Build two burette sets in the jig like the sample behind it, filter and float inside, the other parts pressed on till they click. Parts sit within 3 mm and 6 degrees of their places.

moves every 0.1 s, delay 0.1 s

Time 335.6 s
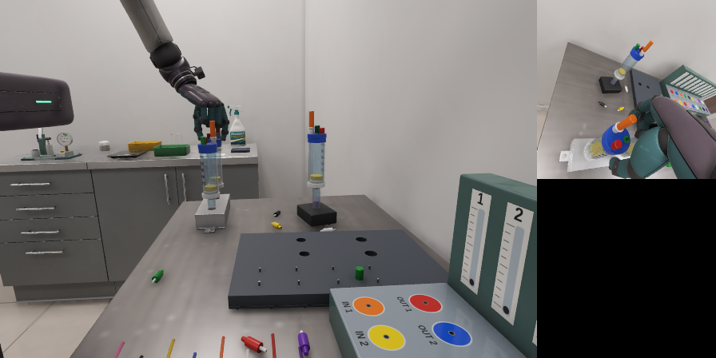C514 R465517458501600501589499455037t515511624i515582625m506544574r490540564l479539559e418399414

R499486499500489499500r500500502
R500489499500482499500
R499491499500477499500
R499491499501475500500
R499492499501475500500
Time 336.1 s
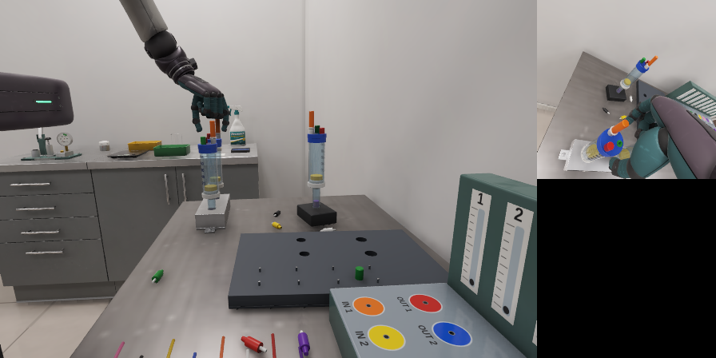C514 R465512458502600501596498473037t515511624i515582625m506543574r490540566l479539559e416394409

R500493499501475500500t500503500i500498500
R502494500500475499500t500508500i500493500m500500499r500500499l500501499
R503496500500475499500t500503500i500498500m500500501r500500501l500501500
R504497501500475499500t500508499i500492499m500500499r500500499l500500499
R505498501501475500500t500501500i500497500m500500501r500500501l500500501e505496487
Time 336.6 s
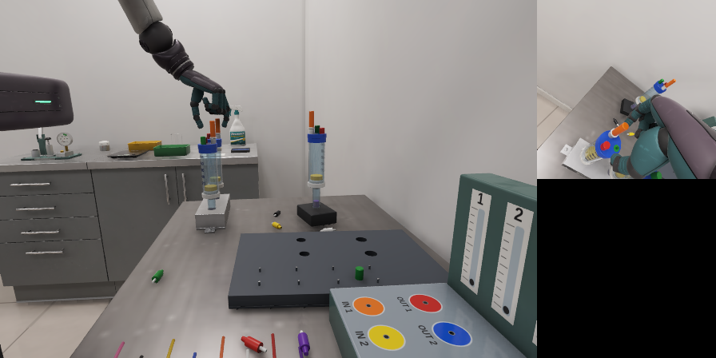C514 R466509459502600502600498508030t515516624i515578625m506543574r490540566l479539559e415389403

R505499501501475500500t500507499i500491499m500500498r500501498l500500499e507497488
R506501501501477500500t500497501i500503501m500500501r500500501l500500501
R506503501500483500500i500504500
R504503501500489500500
R502502500
